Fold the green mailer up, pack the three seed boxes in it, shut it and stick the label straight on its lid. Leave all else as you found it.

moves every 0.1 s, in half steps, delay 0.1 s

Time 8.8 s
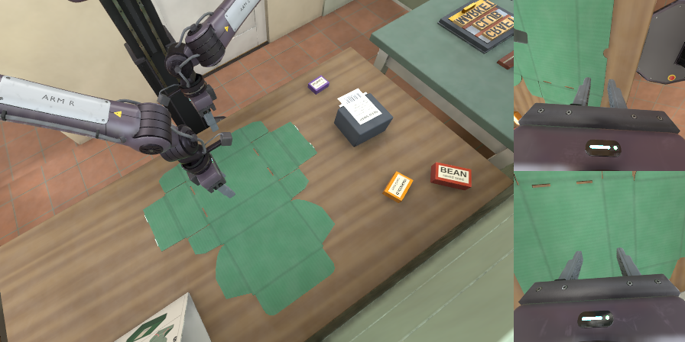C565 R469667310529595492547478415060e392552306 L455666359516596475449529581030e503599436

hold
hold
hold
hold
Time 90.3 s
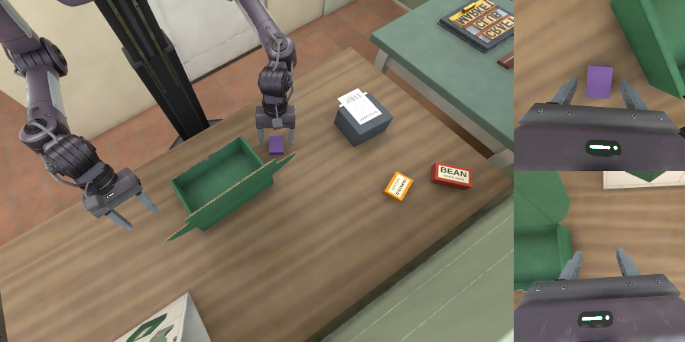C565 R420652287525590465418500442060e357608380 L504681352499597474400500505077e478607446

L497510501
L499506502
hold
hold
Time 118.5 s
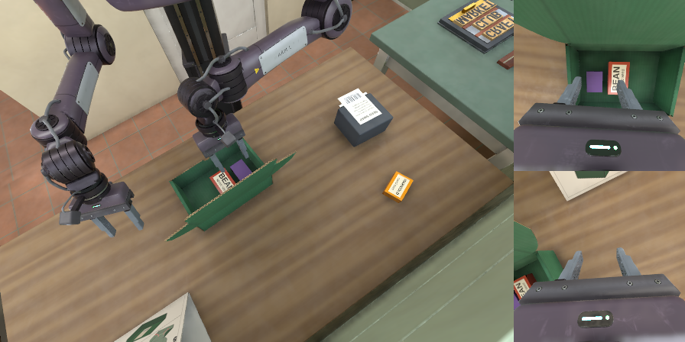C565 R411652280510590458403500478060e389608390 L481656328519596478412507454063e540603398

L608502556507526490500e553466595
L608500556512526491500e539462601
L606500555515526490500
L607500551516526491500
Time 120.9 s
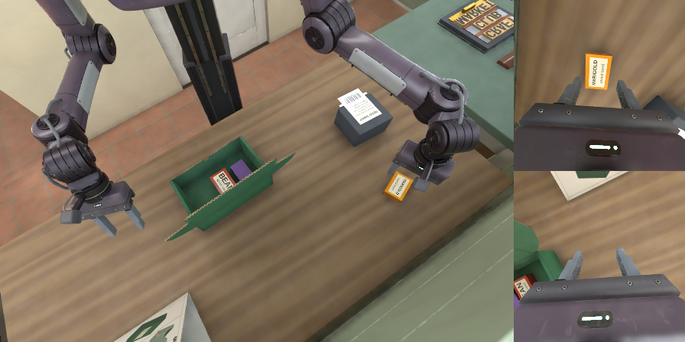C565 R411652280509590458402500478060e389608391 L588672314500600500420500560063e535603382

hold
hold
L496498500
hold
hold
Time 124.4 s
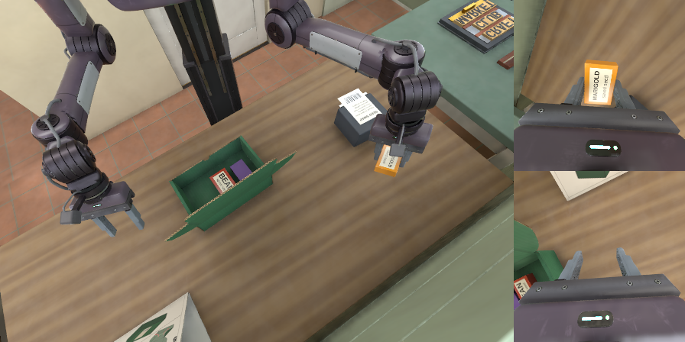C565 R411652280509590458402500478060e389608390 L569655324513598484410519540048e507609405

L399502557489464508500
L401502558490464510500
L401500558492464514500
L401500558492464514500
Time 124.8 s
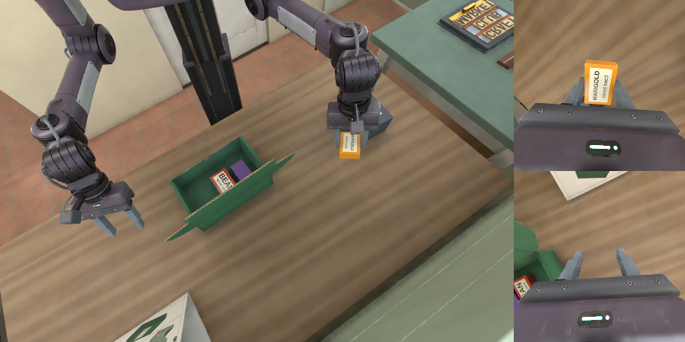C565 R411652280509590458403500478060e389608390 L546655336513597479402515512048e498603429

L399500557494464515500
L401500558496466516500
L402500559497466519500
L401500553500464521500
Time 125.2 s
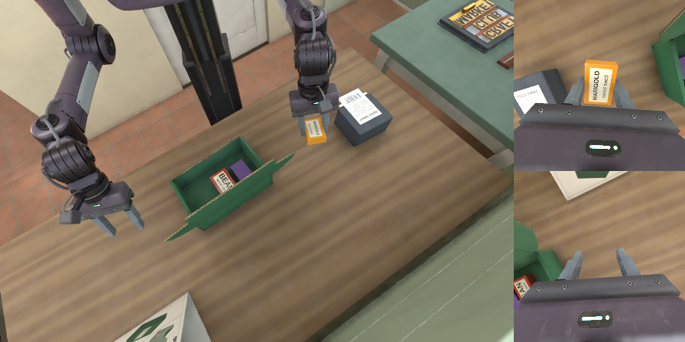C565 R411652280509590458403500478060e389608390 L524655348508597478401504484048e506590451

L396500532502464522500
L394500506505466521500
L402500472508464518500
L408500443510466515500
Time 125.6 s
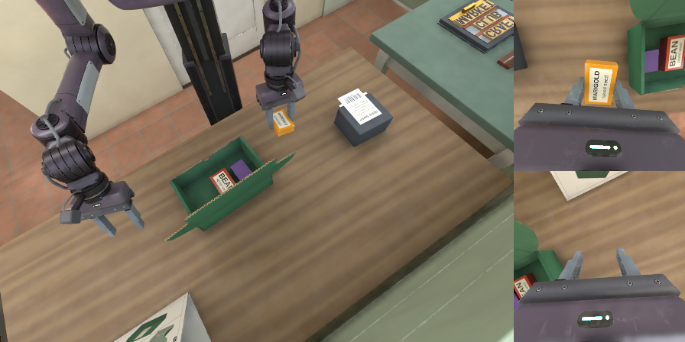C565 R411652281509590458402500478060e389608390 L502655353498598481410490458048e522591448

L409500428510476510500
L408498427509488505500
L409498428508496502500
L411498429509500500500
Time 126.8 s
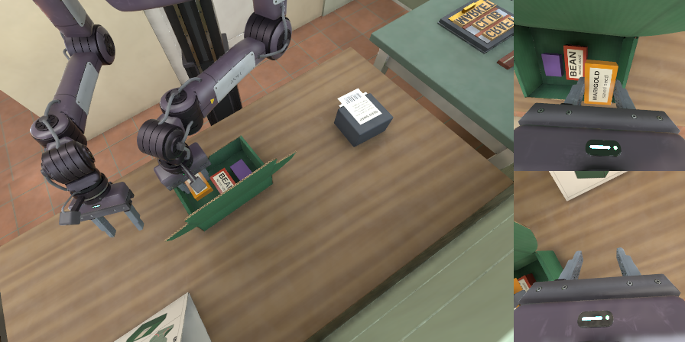C565 R411653280510590458402500478060e389608391 L449655309500600500418500443048e500607383

hold
hold
hold
hold
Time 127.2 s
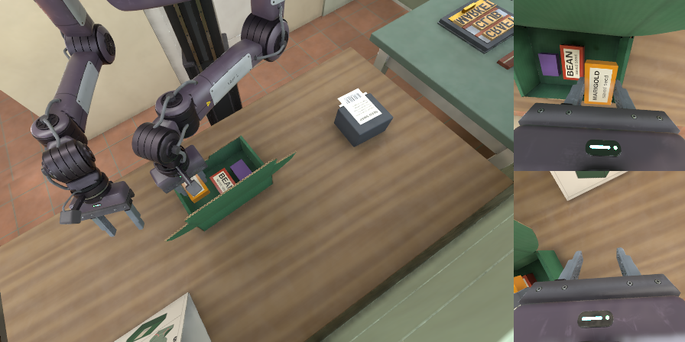C565 R411652280509590458403500478060e389608391 L449655309500600500418500443048e500607383

L502500501
L504500502
hold
hold
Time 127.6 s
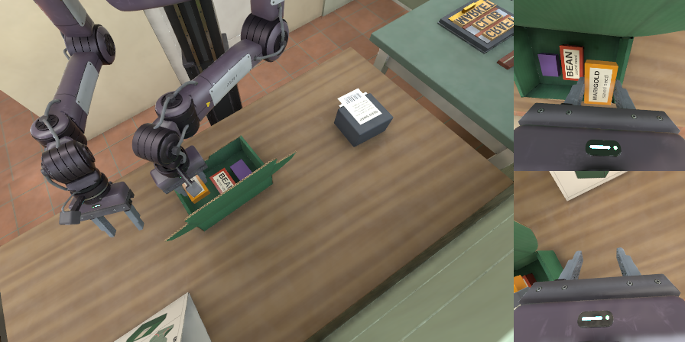C565 R411652280510590458402500478060e389608390 L449655309500600500418500443048e500607383

hold
hold
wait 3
Le494500506
L504500502
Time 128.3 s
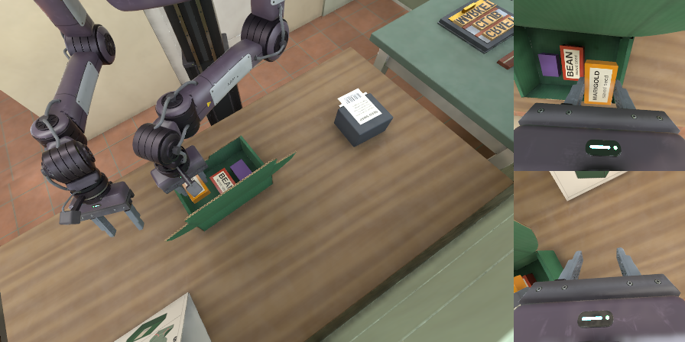C565 R411652280510590458403500478060e389608390 L449655309500600500418500443048e500607384

L504508502495500497500
L502520501488500493500
L502538501489500492500
L502552501491500495500
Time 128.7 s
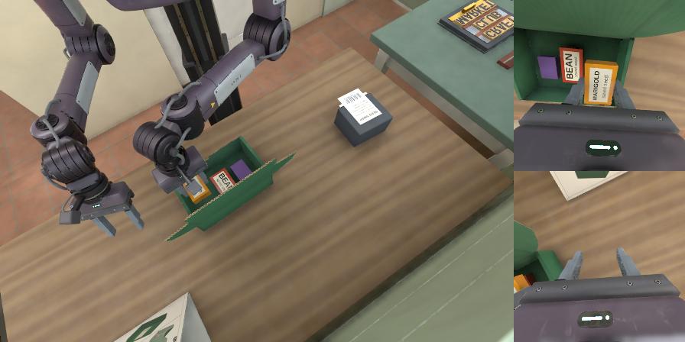C565 R411652280510590458403500478060e389608390 L450659309504600494418500443048e503607383

L503558504
L501556503
L501552503504500502500
L501548503506500506500e484498496
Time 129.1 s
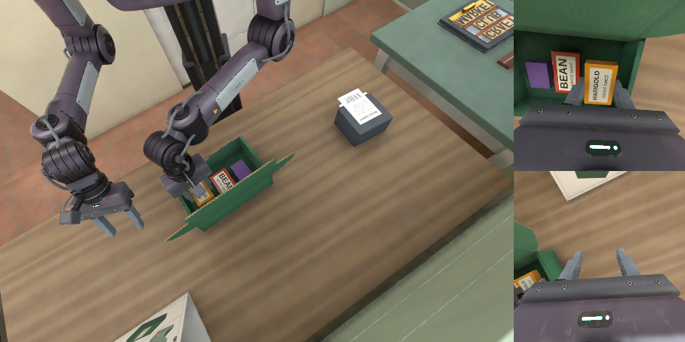C565 R411652280510590458402500478060e389608390 L450671309505600492418500443048e502607383

L501540503508500507500e487498495
L501532503506500506500
L501524503504500505500
L503520504505500503500
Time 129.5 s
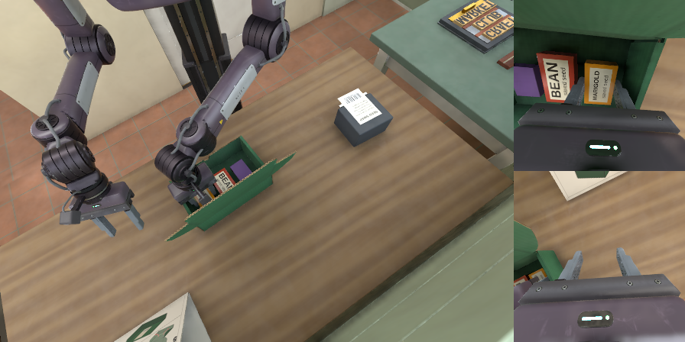C565 R411652280510590458403500478060e389608390 L450680309501600498418500443048e500607383

L502512501504500502500
L502506501
hold
L503502504
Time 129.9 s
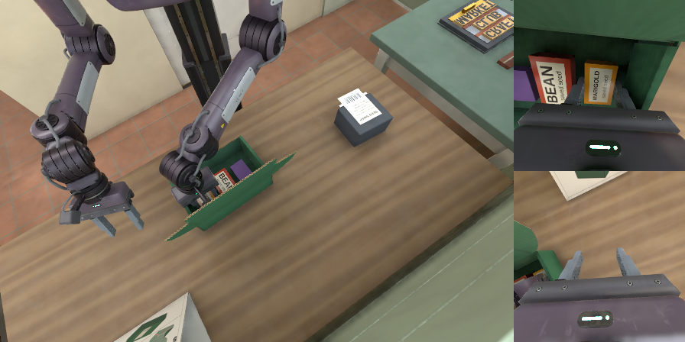C565 R411652280510590458402500478060e389608390 L450683309500600500418500443048e499607382

hold
hold
L502498501500500500500
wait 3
R501498503500500500460 L501498503500500500510
R501498503500500500460
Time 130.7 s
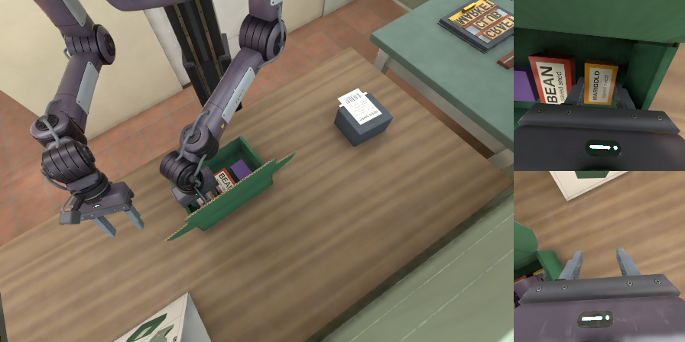C565 R411652280510590458402500478060e389608390 L450682308500600500418500443048e499607382

R504498502500500500460
R504498502
R501498503500500500460
R501498503500500500466
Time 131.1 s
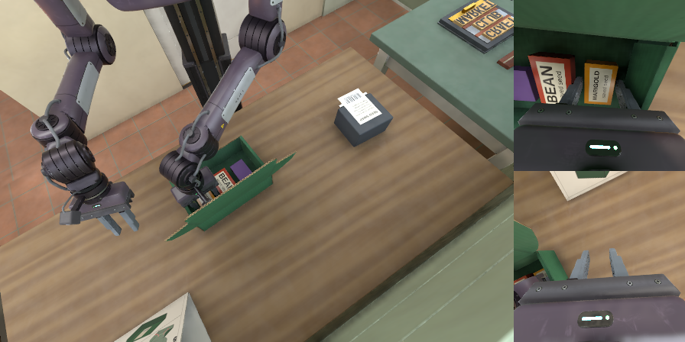C565 R411652280510590458402500478021e389608390 L449682308500600500418500443058e499606382

hold
hold
hold
hold
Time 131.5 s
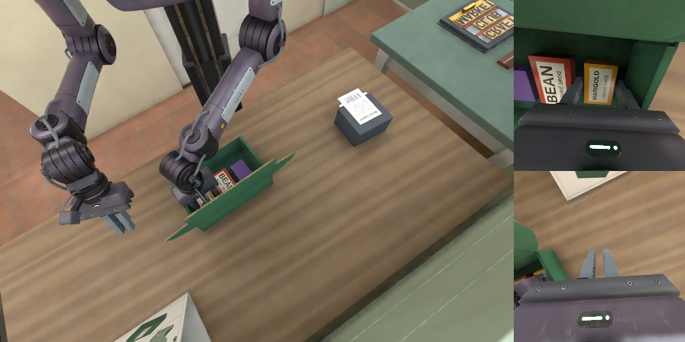C565 R411652280510590459402500478000e389608390 L449682308500600500418500443058e499606382

hold
R501490510493504496500 L503480504
R503478520486508488500 L503450504
R501472523484508487500 L503422504496500495500
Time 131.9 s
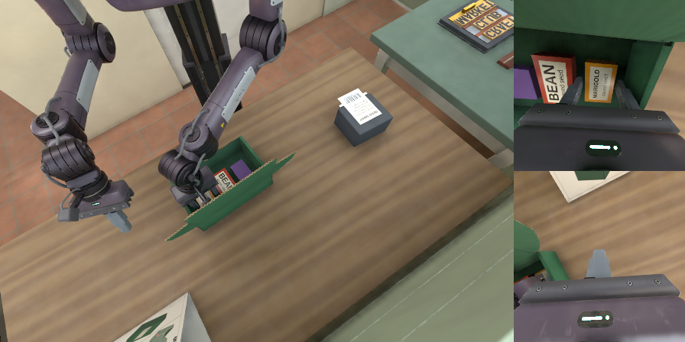C565 R411650282512588454402504481000e389607395 L450678309500600500418500443058e499607383

R501476519489506492500 L504404502492500489500
R501486512494504494500 L517406507483506482500
L537416516473514474500
L563442530467522473500
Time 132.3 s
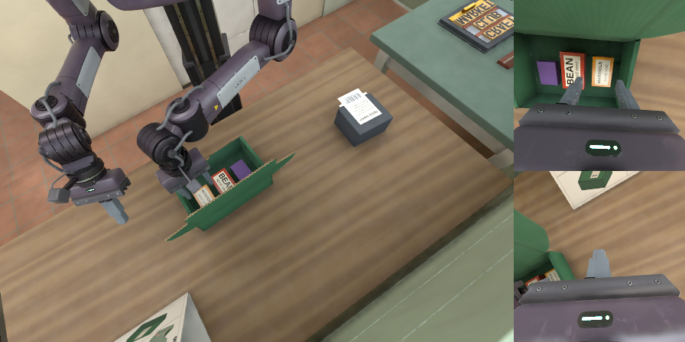C565 R411647285515585449402508483000e390606401 L453658310513598486415504447058e510607382

L583468540462530473500
L594482549464534478500
L595486547471536487500
L575490538475532496500
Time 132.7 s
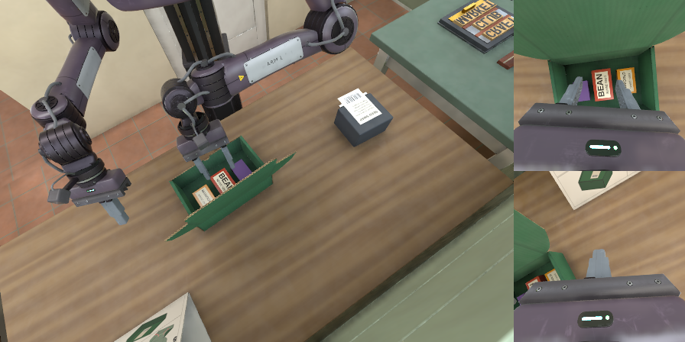C565 R411647285515585449402507483000e390606400 L472652320521588458406506467058e544597377

L547494526480524503500
L532496517484520505500
L523498512488516505500
L515498506
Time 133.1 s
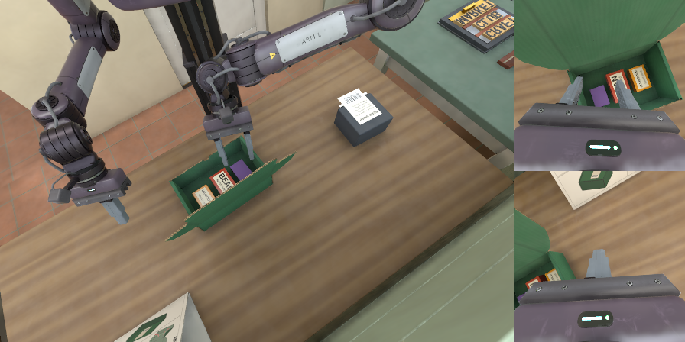C565 R411647284515585449402507483000e390606400 L480651324510582444402500482058e560578365

L504500505
hold
R501498503
hold
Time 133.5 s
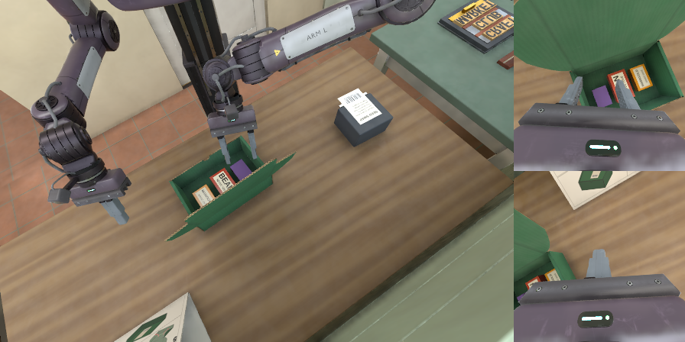C565 R411647285515585449402507483000e390606401 L481651324510582443401500483058e560577365

hold
L499500502
hold
hold
L499498502
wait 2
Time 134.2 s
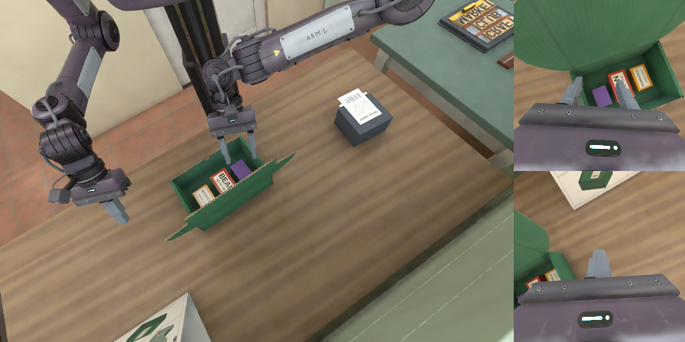C565 R411647284515585449402507483000e390606400 L481651324510582444401500483058e560577365

B497495507
B492484521
B486471537
B481461550
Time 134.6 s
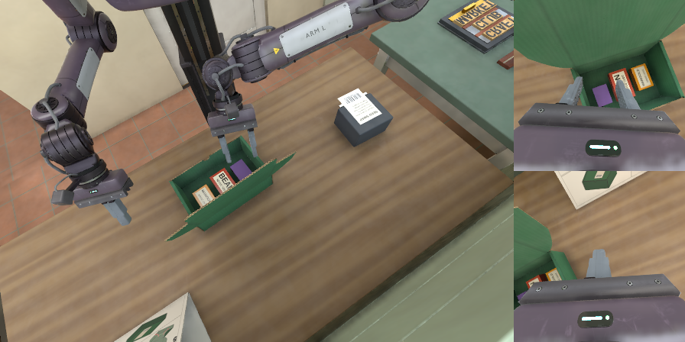C565 R413647284517585450403507477000e384606399 L480651328513582444403500477058e555577373

B478453560
B476448567
B475446569
B476448567
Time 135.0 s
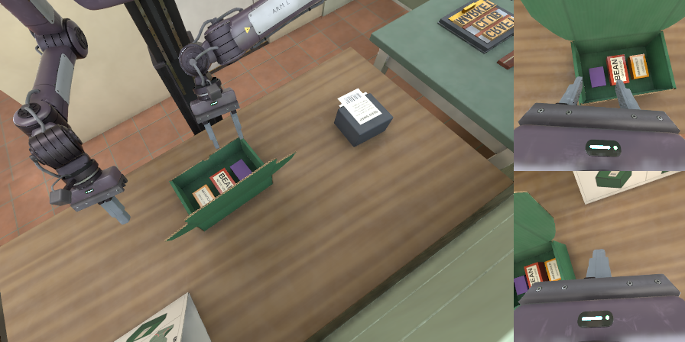C565 R412647285527585454409507459000e363606391 L469651341524582448409500458058e536577400

B478452562
B482459553
B486469540
B491481526
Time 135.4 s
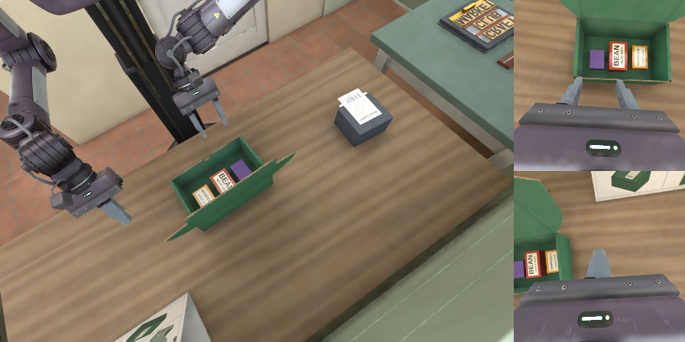C565 R413647284535585460417508445000e348606381 L460651349532582453417500444058e517577419

B496493511
hold
hold
hold
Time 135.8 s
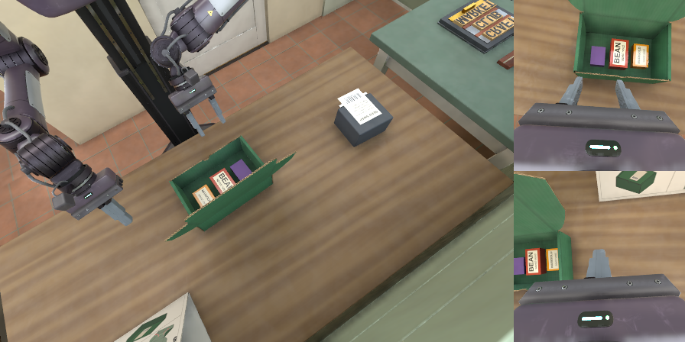C565 R415647284535585460418507443000e346606380 L461651350533582453418500442058e515577421

hold
hold
hold
hold
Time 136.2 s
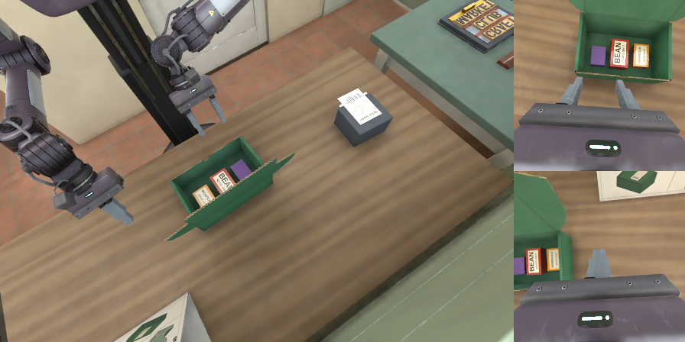C565 R414647285535585460418507443000e346606381 L460651350533582453418500442058e515577421

hold
hold
R518496484491500495500 L528504490500500500460
R537492465484498487500 L560510478498500499460
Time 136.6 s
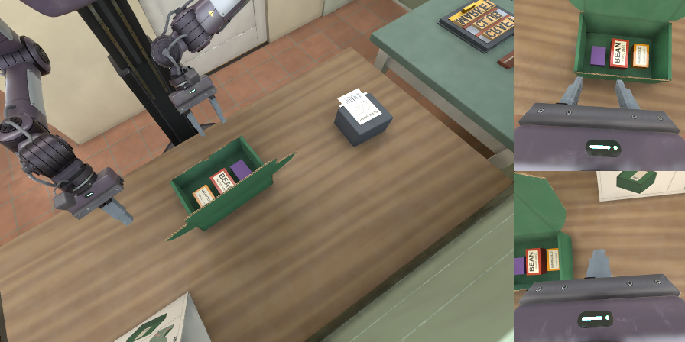C565 R416647283536583458418507443000e345606379 L462651349533582453418500443058e515577423

R554490452478490474500 L582514470495500497460
R565488444475478462500 L592516465493502496460
R566488440483466456500 L580514470491502495460
R563488443496460457500 L557510479489500494500
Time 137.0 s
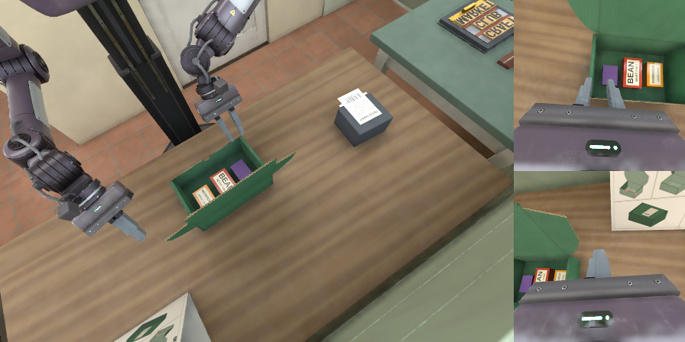C565 R429645271562564455431517430000e348608370 L481655343535579449418500443018e519572428

R553490453518458467500 L529504488494500494500
R534490466536460481500
R514490483527476492500
R501492498513490498500
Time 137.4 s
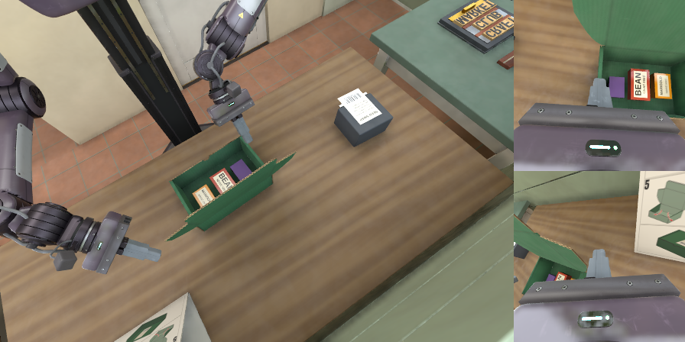C565 R438644263580558483455540420000e355606344 L485656340537577448418500443000e520570427

hold
hold
hold
hold
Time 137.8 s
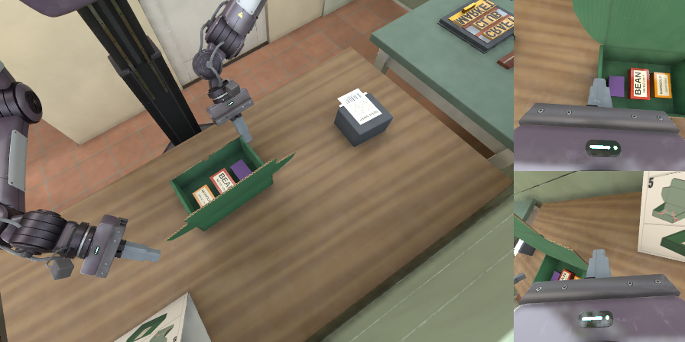C565 R438643264580558485456541420000e355605343 L485655341537577447418500443000e520570426

hold
hold
hold
hold
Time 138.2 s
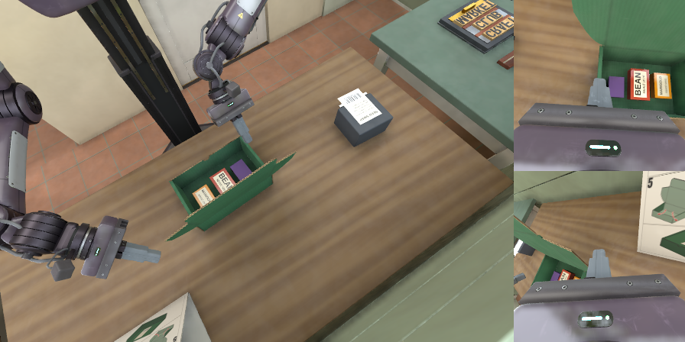C565 R438643263580558485456541420000e355605343 L485656341537577447418500443000e520570426

hold
hold
R498498504 L501498503
hold
L498498504
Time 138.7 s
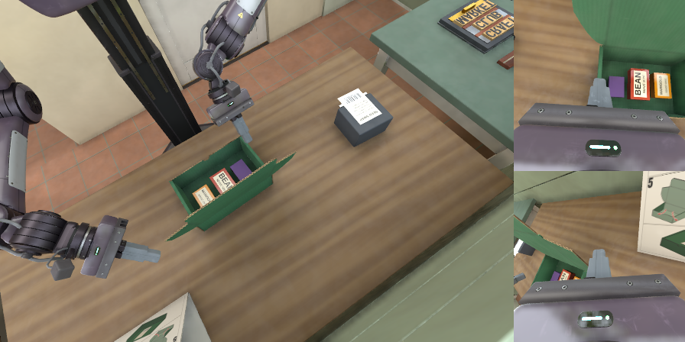C565 R438643264580558485456541420000e355606343 L485655341537577447418500443000e520570427

hold
hold
R505498507 L499514502
R512498511 L499528502e495506484
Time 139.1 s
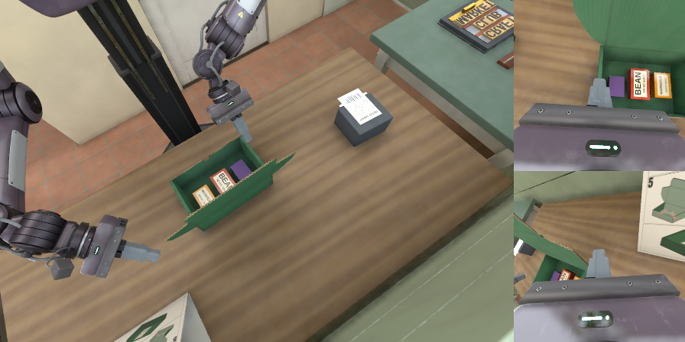C565 R438643264580558485456541420000e355606344 L485656341537577447418500443000e520570426

R516498513 L500534504e494506481
R517498514 L500532504
R517498514 L497532505
R516498516 L495530509
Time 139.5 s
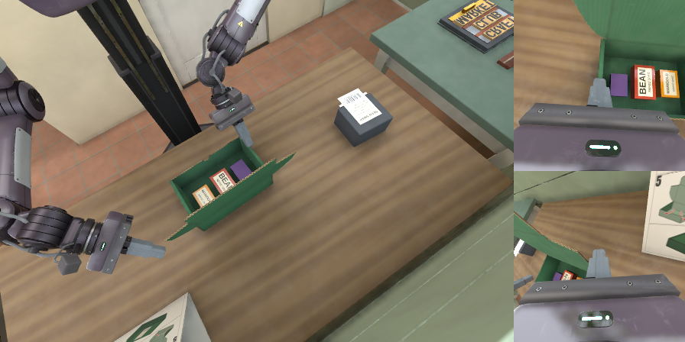C565 R441643266580558485456541420000e356606345 L485663341537577447418500443000e518572422

R519496524 L496516507
R520494534 L498516508502500501500
R511490542
R500490550 L496516507
